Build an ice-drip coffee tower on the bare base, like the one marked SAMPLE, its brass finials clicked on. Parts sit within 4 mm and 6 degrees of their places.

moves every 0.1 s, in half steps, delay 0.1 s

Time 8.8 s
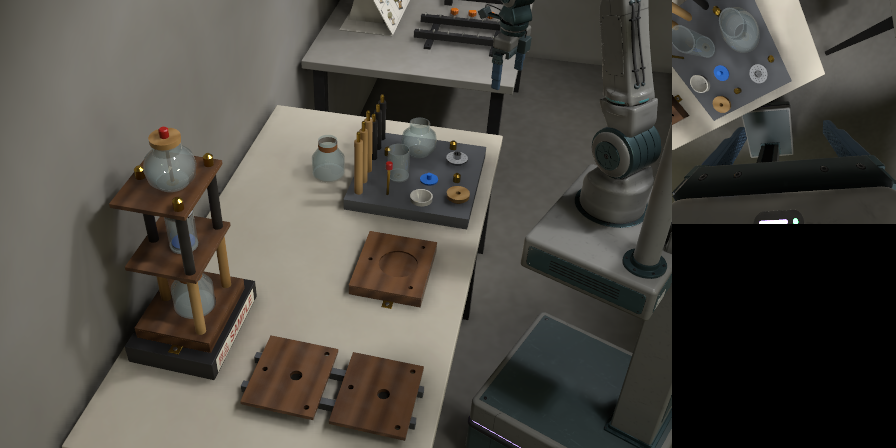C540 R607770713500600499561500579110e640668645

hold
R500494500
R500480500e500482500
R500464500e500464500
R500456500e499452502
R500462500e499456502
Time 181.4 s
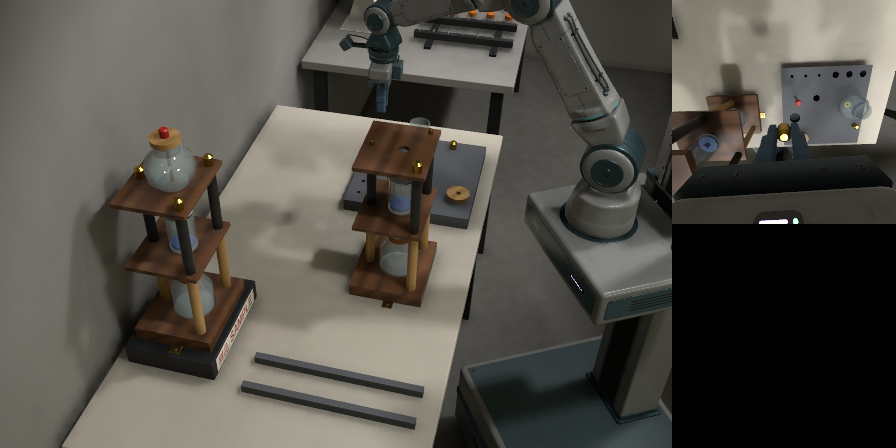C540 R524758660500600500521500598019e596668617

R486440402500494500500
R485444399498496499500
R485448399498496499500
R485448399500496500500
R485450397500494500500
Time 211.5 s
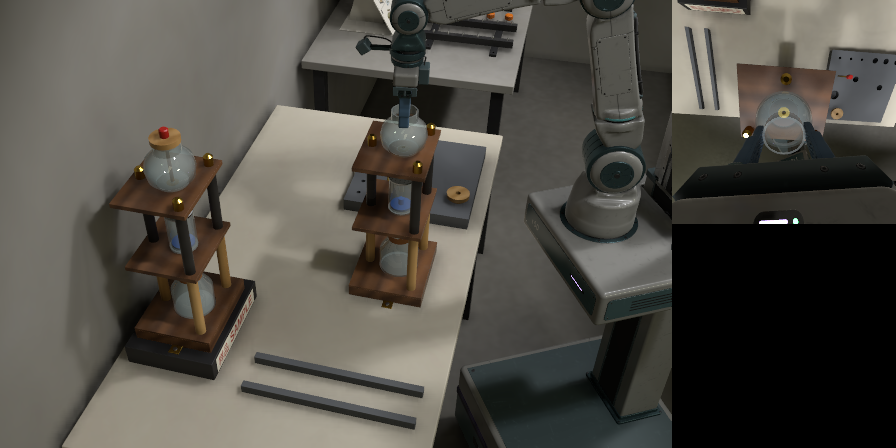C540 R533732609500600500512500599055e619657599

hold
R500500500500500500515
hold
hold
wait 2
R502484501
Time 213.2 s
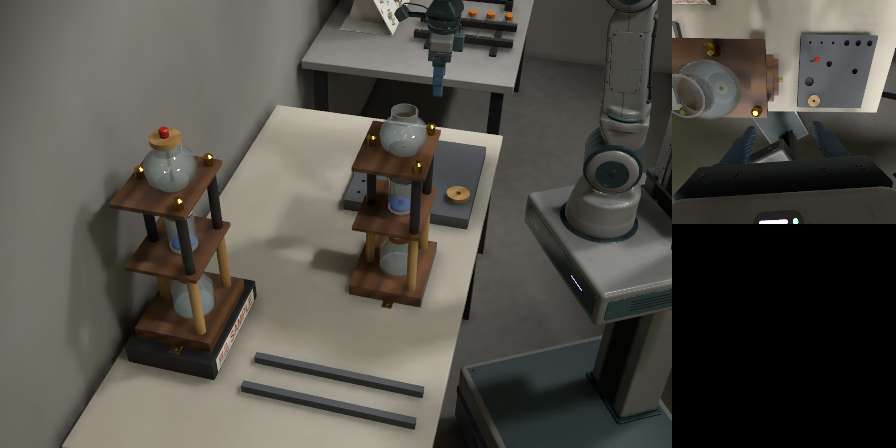C540 R555731638500600500518500598080e632655600

R540598554502506501500
R535604548502506501500
R534606548500506500500
R532608547500508500500
R532606547502508501500
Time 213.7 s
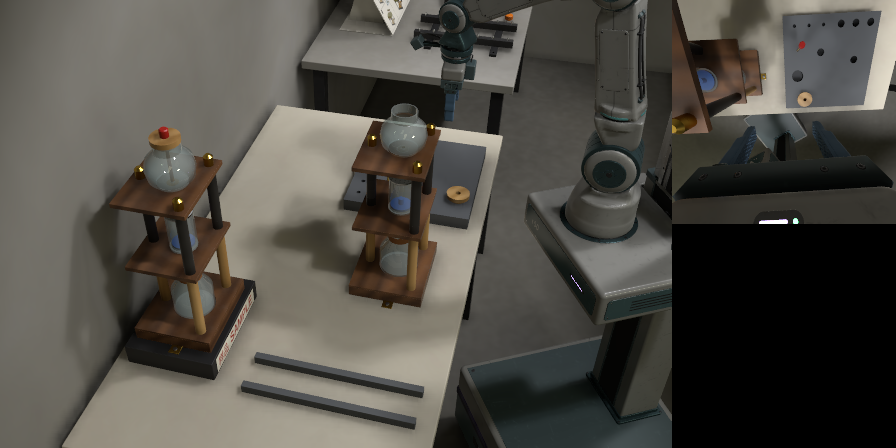C540 R564756652500600499524501597080e627655604

R532606545502506501500
R532606545500506500500
R531606543500506500500
R526604537502506501500
R520600529
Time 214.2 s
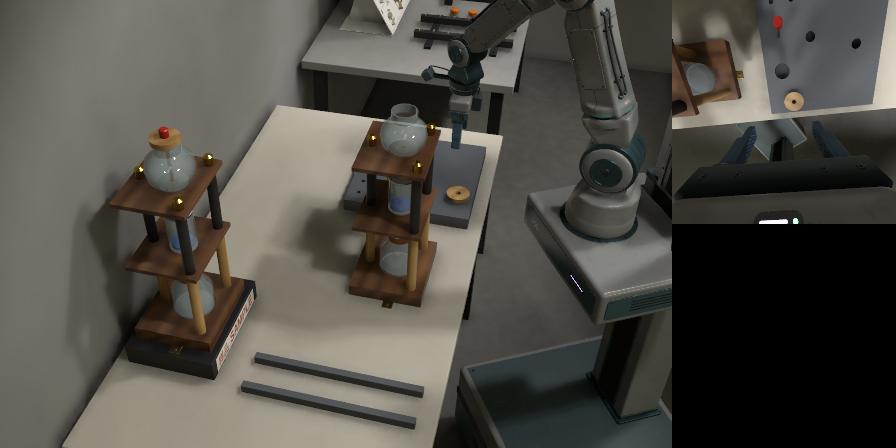C540 R572783663500600499529501596080e612660614

R516596524
R511596518
R509596511
R506598506
R503596503500500500500
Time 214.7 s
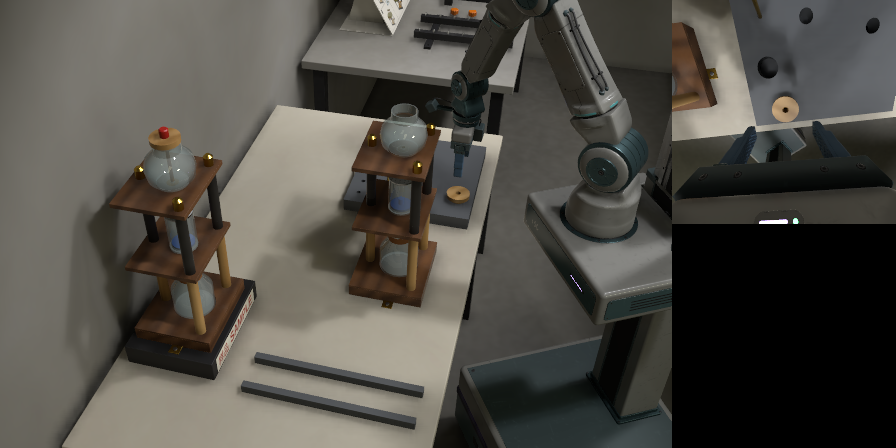C540 R575808668500600500530500595080e599670630

R499580502
R500558500
R500532500
R500514500
R500504500
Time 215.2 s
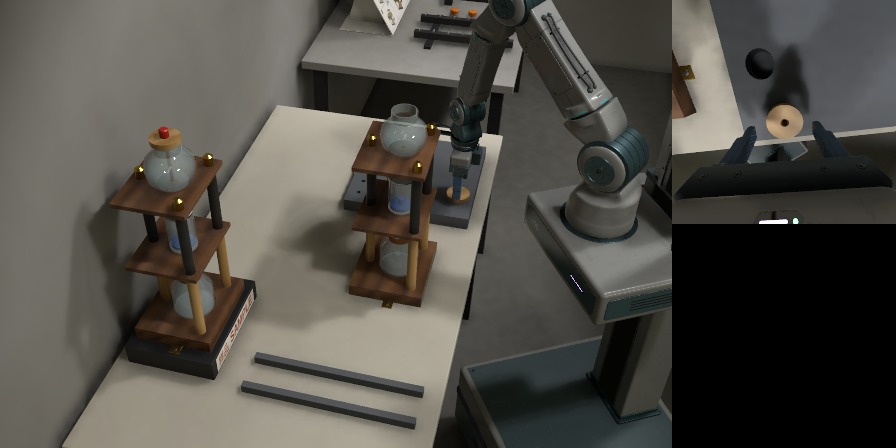C540 R576823668500600500530500595080e591681642

R500502500
hold
hold
hold
R498516501
R497534503
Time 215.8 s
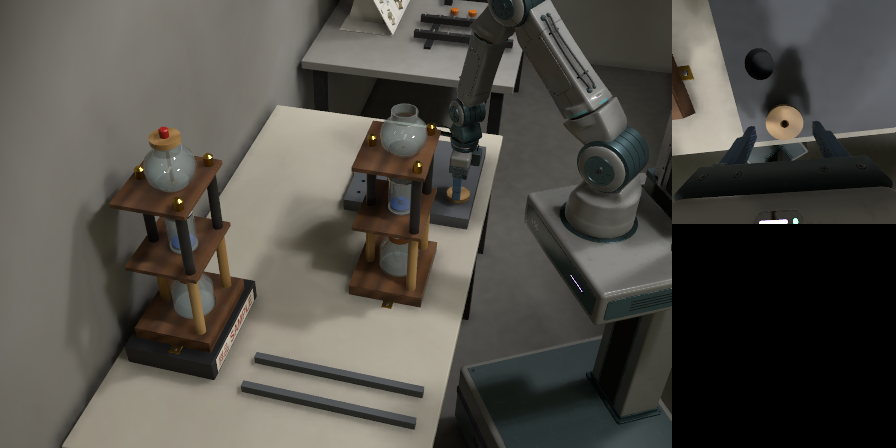C540 R576824668500600500530500595080e591682642

R497540503
R499530502
hold
R500504500
R500500500
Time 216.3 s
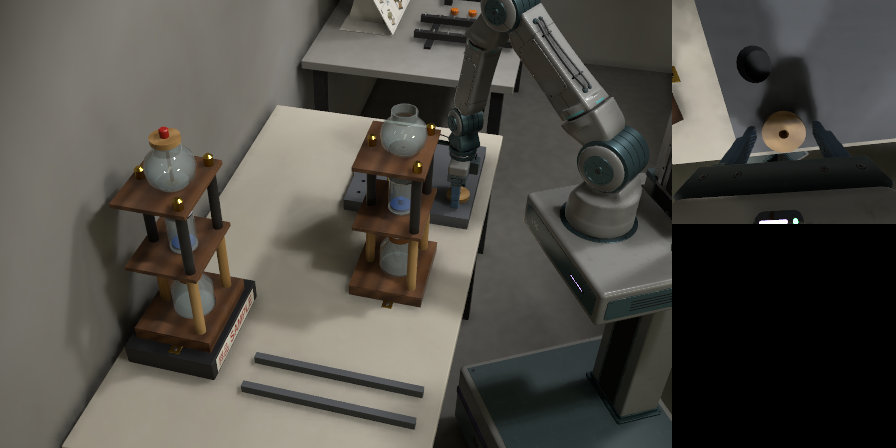C540 R575831668500600500530500595080e588687647

R501500498500500500470
hold
R500500500
hold
hold
hold
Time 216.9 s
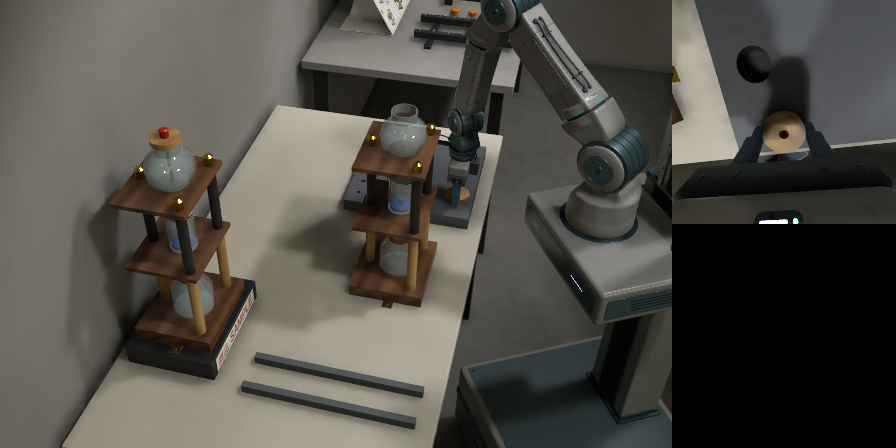C540 R575831668500600500530500595057e588687647

R501476498500500500490
R499448498
R493414489
R487396481
R478388470500498500500
R476388463501496498500
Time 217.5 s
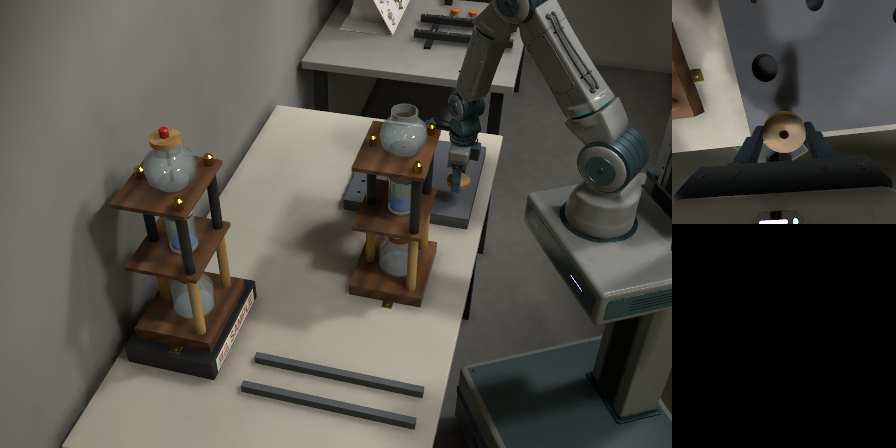C540 R574816667500600500530500595057e593677636

R474390461499494498500
R474390463498494499500
R474392463500494500500
R474392463500494500500
R472392462
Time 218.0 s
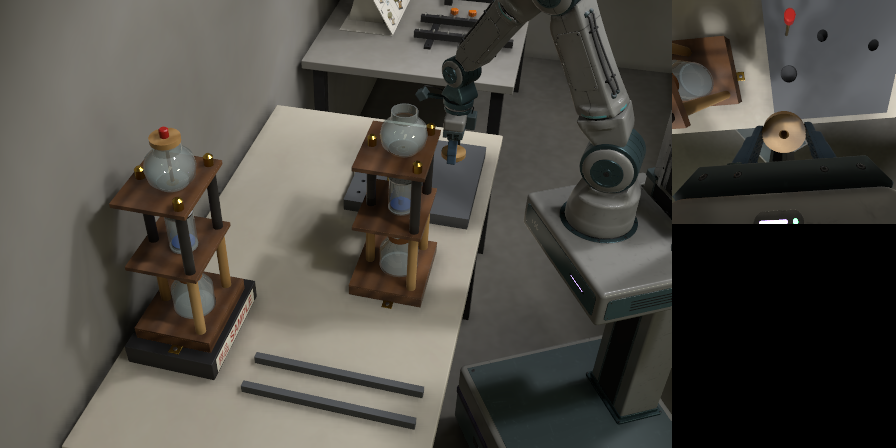C540 R568788658500600500526500597057e606662615

R472390462498496499500
R474390463498494499500
R474390463498494499500
R472392460500494500500
R470392460500494500500
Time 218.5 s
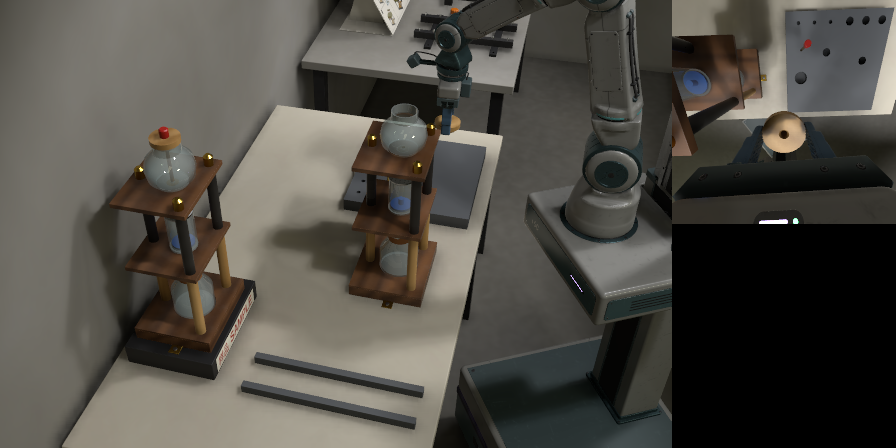C540 R561761648500600500522500598057e622656605

R468396455500494500500
R463400449498496499500
R457408441499494498500
R451414433
R447424427500494500500
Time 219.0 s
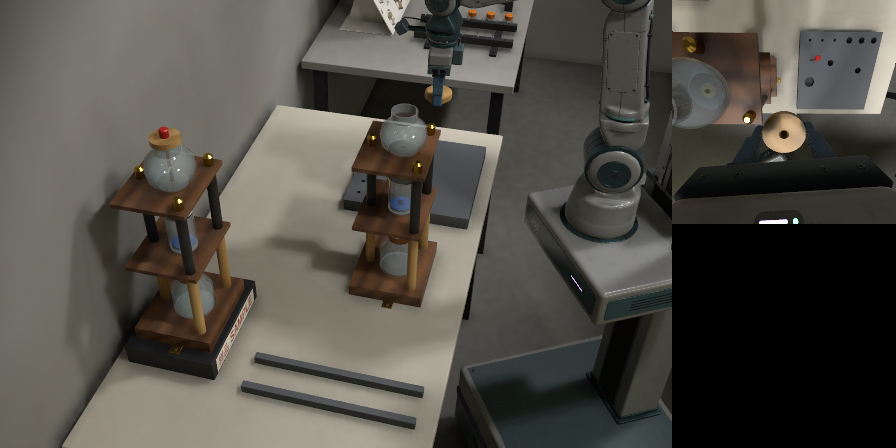C540 R553735636500600500517500599057e630655601

R444430422500494500500
R443436420498494499500
R442444417498496499500
R447476427
R459508442499498502500
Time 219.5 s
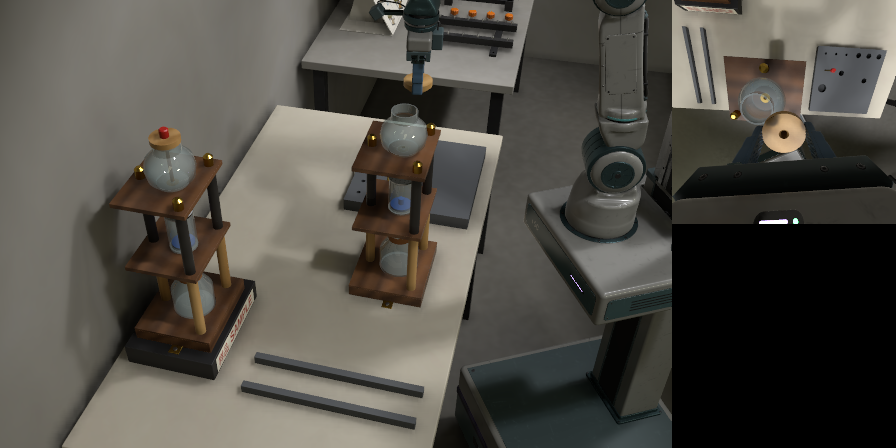C540 R539718617501600500513500599057e624655599

R477532466
R491536487
R498526499
R499512502
hold
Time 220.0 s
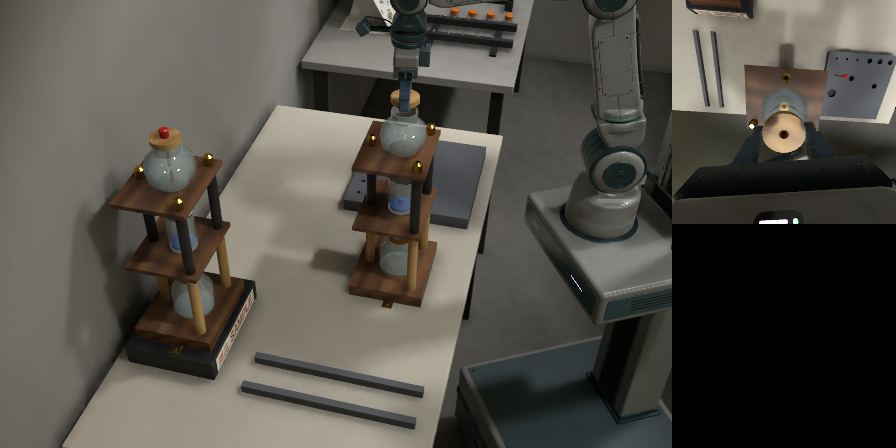C540 R533723609501600500512500599057e620656598

hold
hold
R500500500
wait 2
R500502500
R500506500
R502510499
R501512498
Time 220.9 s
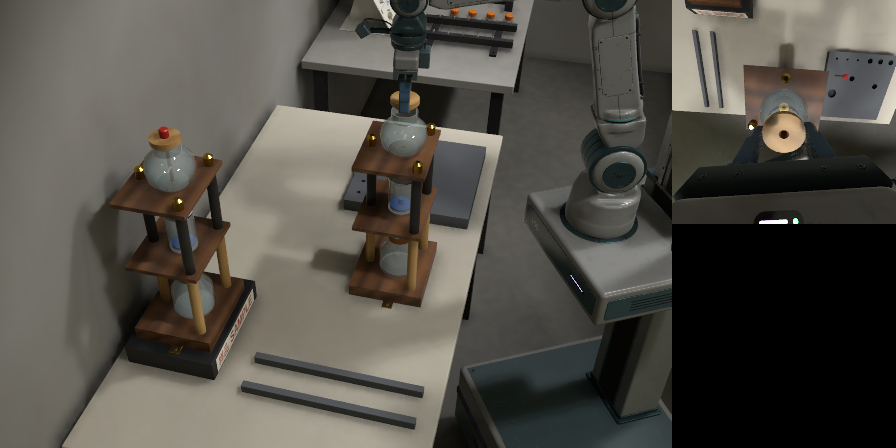C540 R533723609500600500512500599057e620656598

R500512500
R500512500
R500512500
R500510500
R500510500
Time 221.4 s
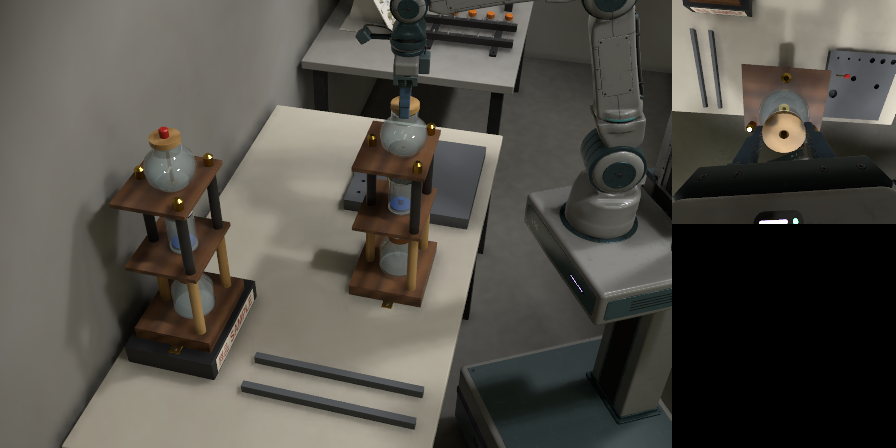C540 R533726609501600500512500599057e620656598

R500510500
R500508500
hold
hold
R500500500500500500500
hold
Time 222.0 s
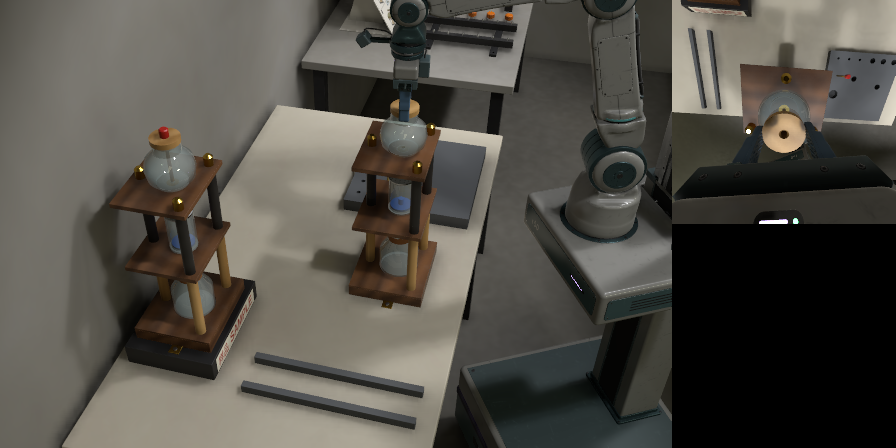C540 R533728609500600500512500599057e620656598

hold
R500500500
R500500500500500500515
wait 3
R500492500
R501472502
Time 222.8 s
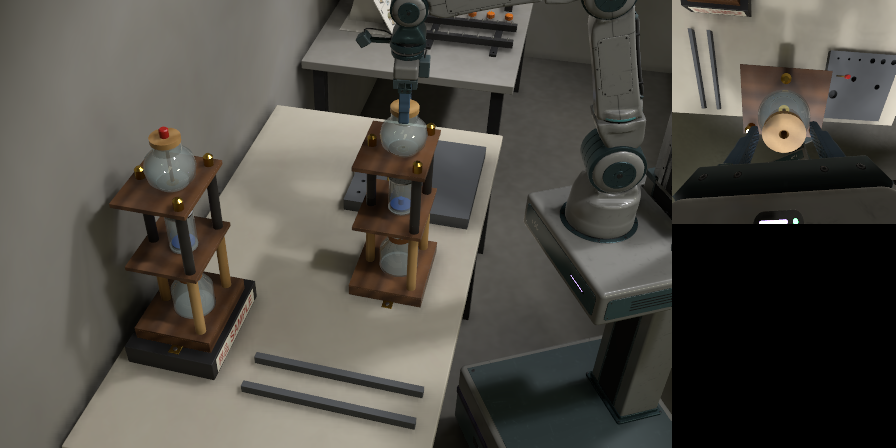C540 R533728609500600500512500599072e620656598

R500458519
R498460556500498500500
R493478590
R493500611
R495520613500500500468
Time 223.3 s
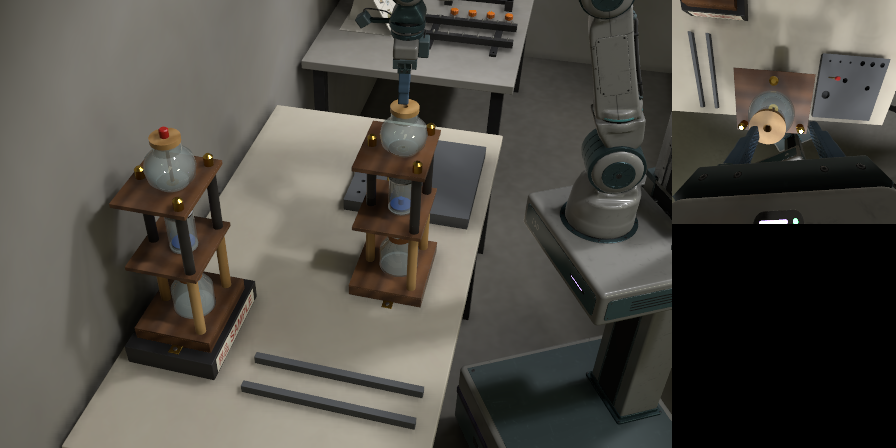C540 R533721618500600500511500599072e619657599

R496540608
R495560599
R495578584
R495590572502498501500
R496598560
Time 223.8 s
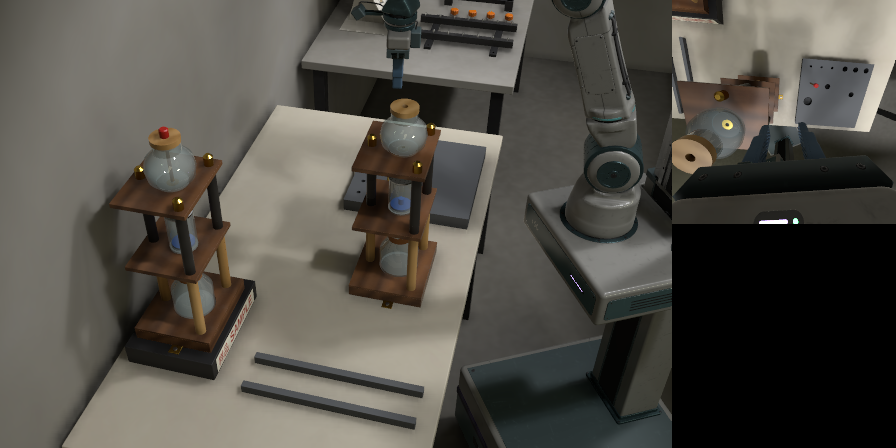C540 R531732644500600500511500599040e610660606

R496602553
R497604551500500500500
R497606549
R497606549
R497606549502498501500
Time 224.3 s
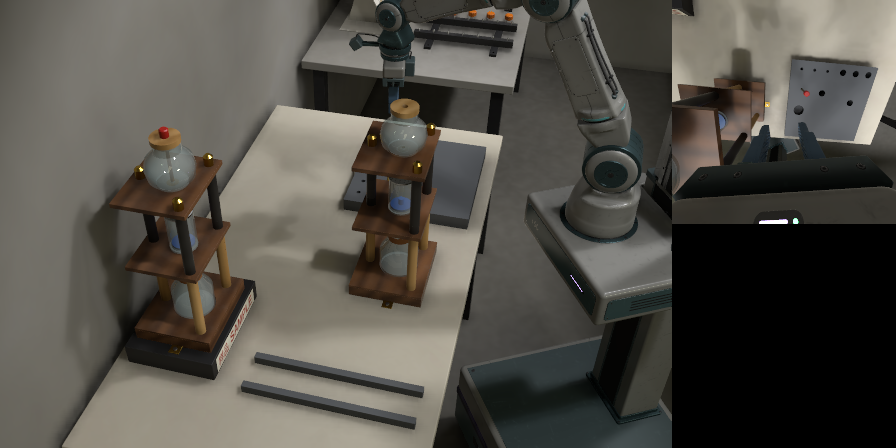C540 R531758657501600500510500599040e599665613

R497604549
R498604548
R498602548
R497600543
R498596533
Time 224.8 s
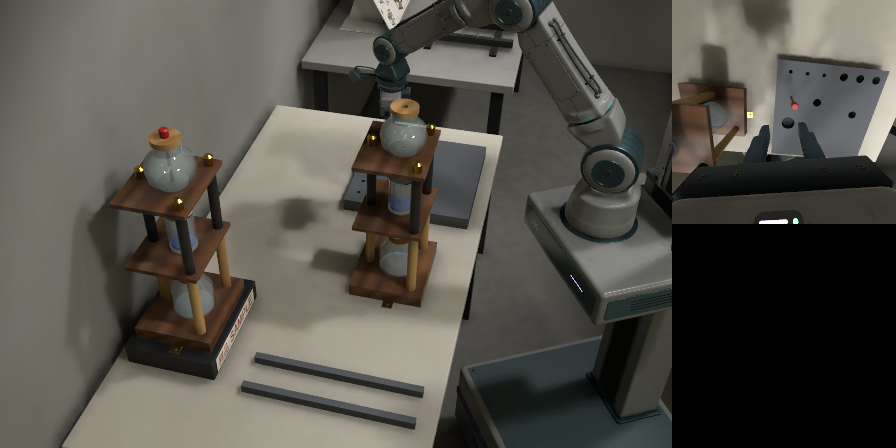C540 R530784670501600500509500600040e586676623

R499584518
R500564508
R499540502
R500520500
hold
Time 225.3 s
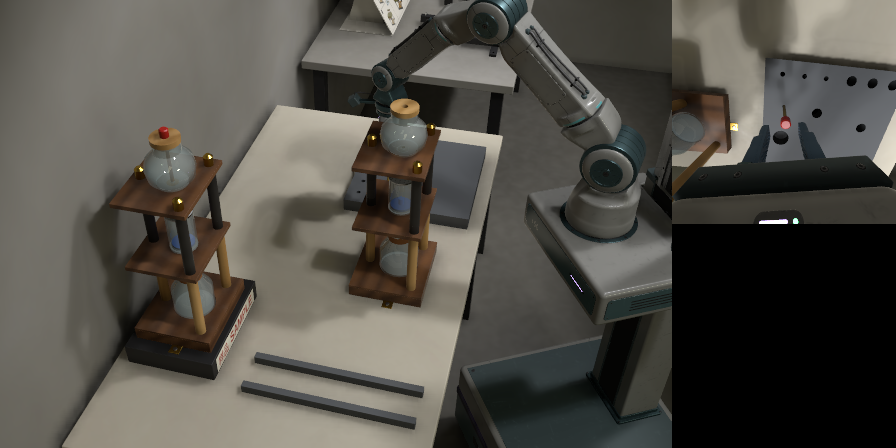C540 R530803674500600500509500600040e579685630

hold
R500500500
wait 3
R502512501
R505524504
R505534504
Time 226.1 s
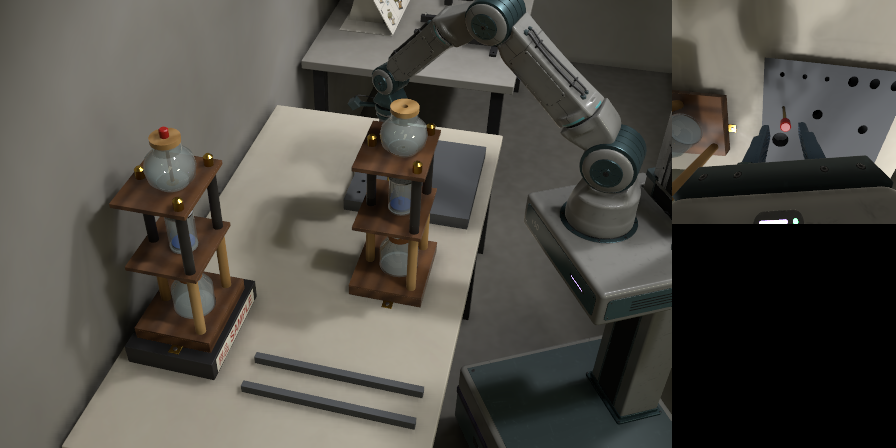C540 R530805674500600500509500600040e578686631

R503532503
R500526500
R501518498
R500508500
hold
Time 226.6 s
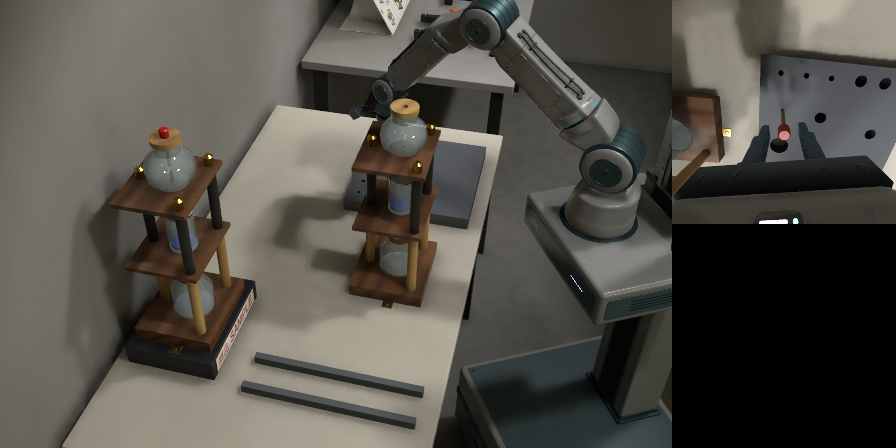C540 R531812675500600500509500600040e576689633

R500500500
R500500500500498500470
hold
R500500500500500500500
hold
